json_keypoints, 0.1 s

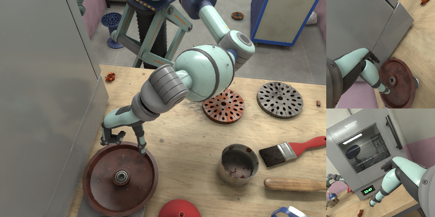R 446 -85 224, 5 93 -36, 96 5 27, 96, tips 15 -12 123, 21 106 124, 4 106 125, -13 107 122. L 590 509 128, 36 21 -91, -49 87 1, 61, tips 15 5 124, 15 -99 126, 7 -44 74, -10 -41 66. Camera 685 761 650, -39 -41 -83, -70 72 -2
{"right": {"points": [440.1, -197.1, 267.3, 390.7, -88.3, 208.2, 502.3, -82.5, 239.3], "thumb": [14.9, -12.0, 123.1], "index": [21.1, 105.6, 124.2], "middle": [3.9, 106.3, 125.3], "ring": [-12.6, 106.7, 121.6]}, "left": {"points": [546.8, 484.1, 237.4, 570.4, 544.5, 128.6, 610.0, 474.1, 128.1], "thumb": [14.8, 4.8, 124.4], "index": [14.8, -98.5, 125.5], "middle": [6.5, -43.5, 73.6], "ring": [-9.8, -40.6, 65.6]}}

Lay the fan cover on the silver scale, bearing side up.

{"right": {"points": [440.3, -197.1, 267.1, 390.9, -88.3, 208.0, 502.5, -82.6, 239.2]}, "left": {"points": [537.1, 479.4, 243.1, 560.5, 539.4, 134.1, 600.0, 468.9, 133.7], "thumb": [14.8, 4.9, 124.5], "index": [14.9, -98.5, 125.6], "middle": [6.5, -43.6, 73.7], "ring": [-9.8, -40.8, 65.7]}}
